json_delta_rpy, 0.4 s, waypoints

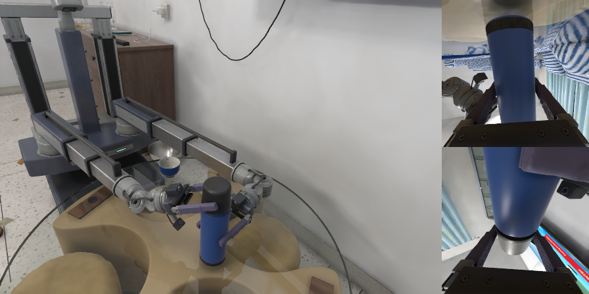R 896 65 681, 77 49 41, -54 84 0, 72. L 895 53 557, 14 -98 -11, 99 14 0, 72. Camera 1248 -248 1097, -65 57 -51, 63 77 6

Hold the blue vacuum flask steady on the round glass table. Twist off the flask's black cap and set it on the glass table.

{"right": {"position": {"x": -1.4, "y": 1.6, "z": 0.6}, "rotation": {"roll": 0.0, "pitch": -0.6, "yaw": 31.5}, "grip": 0.76}, "left": {"position": {"x": -0.1, "y": 0.0, "z": 0.6}, "rotation": {"roll": -0.2, "pitch": -0.1, "yaw": -0.2}, "grip": 0.80}}
